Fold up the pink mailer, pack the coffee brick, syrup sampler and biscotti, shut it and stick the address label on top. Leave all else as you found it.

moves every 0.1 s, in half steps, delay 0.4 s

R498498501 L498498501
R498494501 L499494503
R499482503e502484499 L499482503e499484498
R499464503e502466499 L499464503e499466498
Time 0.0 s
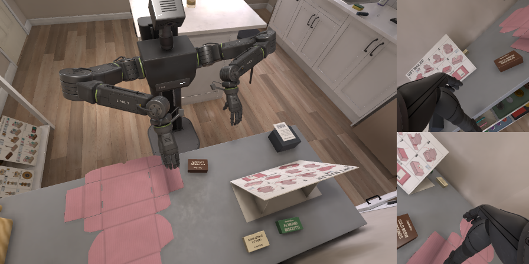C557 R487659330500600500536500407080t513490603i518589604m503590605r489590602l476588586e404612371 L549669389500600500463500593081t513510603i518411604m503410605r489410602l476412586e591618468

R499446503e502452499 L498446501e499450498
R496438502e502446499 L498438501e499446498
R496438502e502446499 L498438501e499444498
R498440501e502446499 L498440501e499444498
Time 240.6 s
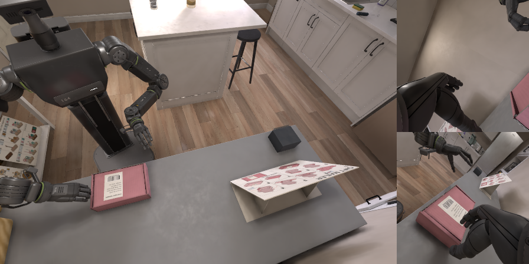C557 R400682296496600499596504527047t512510605i518570606m504569605r489571602l477571592e308646305 L454680348555547431487586548081t513510603i518411604m504411605r490410602l477413586e452685461

R556534509500500496500
R532540506t500493500
R513540504
R504536503
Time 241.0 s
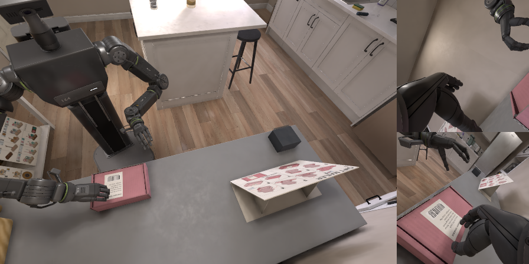C557 R416687298498600500596502527039t513516604i518567605m504568605r489569602l477570592e322650303 L454680348555547431486586548081t513510603i518411604m504411605r490410602l477413586e452685461

R498530501
R498524501
R498516501
R498510501
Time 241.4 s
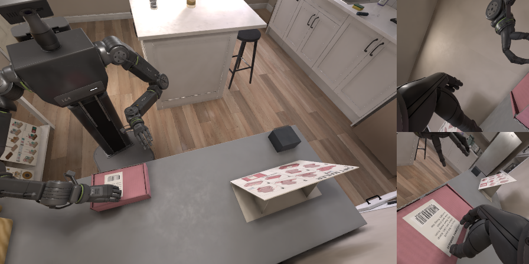C557 R423693299499600501596501527044t513511605i518568605m504568606r489569602l477570592e329654304 L454680348555547431486586548081t513510603i518411604m504411605r490410602l477413586e452685461

hold
R498504501
R498482501e499486494
R494458501t500498500i500503500m500504501r500502500l500502500
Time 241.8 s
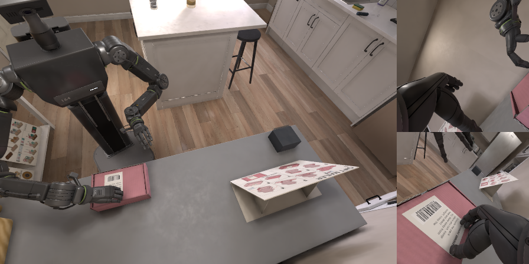C557 R424697299500600500596500527044t513510604i518568605m503567605r489569602l477570592e329656305 L454680348555547431487587548081t513510603i518411604m504411605r490410602l477413586e452685462

R479438499t500492500i500509500m500510500r500508500l500507499
R460436496498500501500t500487500i500514500m500514500r500512500l499511497
R429446494499500503500t500483500i500516500m500516500r500517500l499513495
R404458489500500504500t500485499m500514500r500511500l499511495
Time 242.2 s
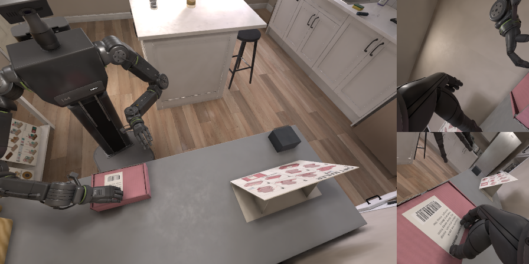C557 R424697299500600500596500527044t513510604i518568605m503568605r489569602l477570592e329655305 L454680348555547431486586548081t513510603i518411604m504411605r490410602l477413586e452685461

R386466485498500505500i500507499r500507500
R381468483498500505500i500503499r500504500
R379470484499500507500
R379470484r500502500l500501500
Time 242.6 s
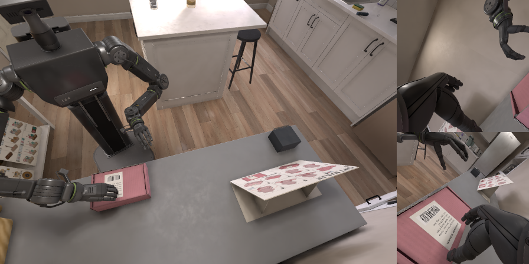C557 R418687298500600499596501527070t513498605i518582606m503581606r489581602l477581589e324651303 L454680348555547431487586548081t513510603i518411604m504411605r490410602l477413586e452685462

R379470484501500506500
R384472486501500506500
R418478490
R458488497
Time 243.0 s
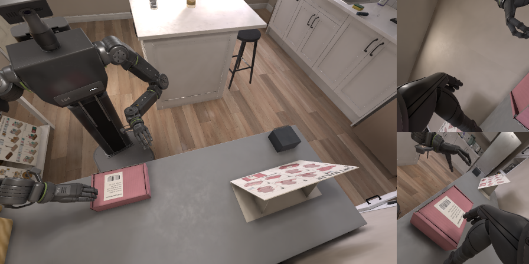C557 R398681295497600498596503527080t513490603i518589604m503590606r489589602l476587586e307645305 L454680348555547431487586548081t513510603i518411604m504411605r490410602l477413586e452685462

R487496500
hold
hold
hold
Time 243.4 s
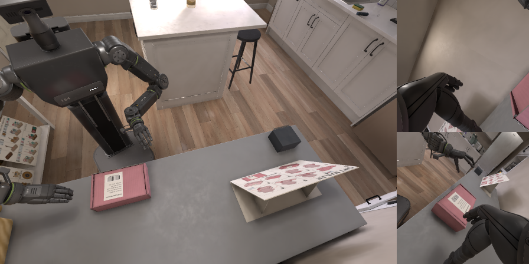C557 R379677293494600498596506527080t513489603i518589604m503590606r489590602l476588586e291638310 L454680348555547431487586548081t513510603i518411604m504411605r490410602l477413586e452685461

hold
hold
hold
hold
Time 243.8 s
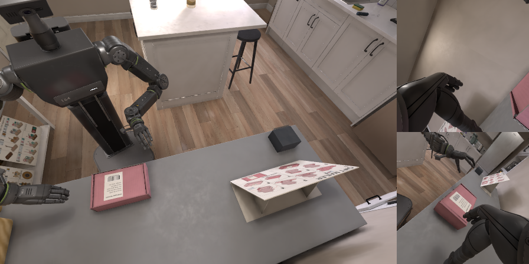C557 R378676293494600498596507527080t513489603i518589604m503590606r489590602l476588586e290637311 L454680348555547431487586548081t513510603i518411604m504411605r490410602l477413586e452685461

hold
hold
hold
hold
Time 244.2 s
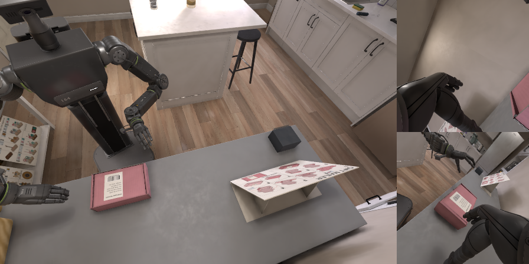C557 R378676293494600499596507527080t513489603i518589604m503590606r489590602l476588586e290637311 L454680348555547431487586548081t513510603i518411604m504411605r490410602l477413586e452685461

hold
hold
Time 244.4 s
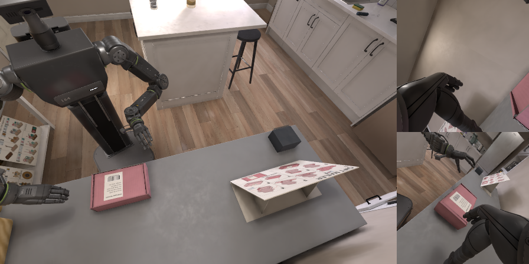C557 R378676293494600499596507527080t513489603i518589604m503590606r489590602l476588586e290637311 L454680348555547431487586548081t513510603i518411604m504411605r490410602l477413586e452685461

hold
hold
hold
hold
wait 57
done
